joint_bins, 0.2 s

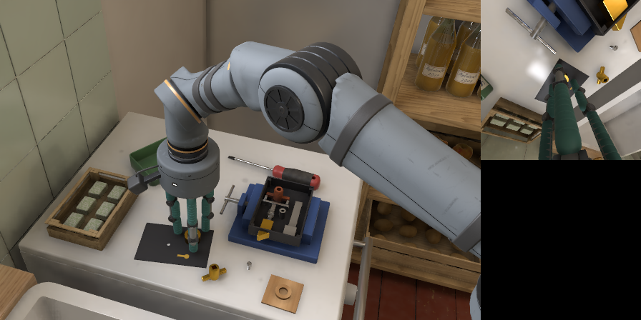R joints 37 -10 71 56 -17 63 51, 621 -320 22, 0 0 -100, -100 9 0, 44. Torso joints 840. Camera 395 221 714, 19 -73 -66, -96 -28 4

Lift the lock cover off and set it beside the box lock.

129 128 116 132 125 138 122 88 128
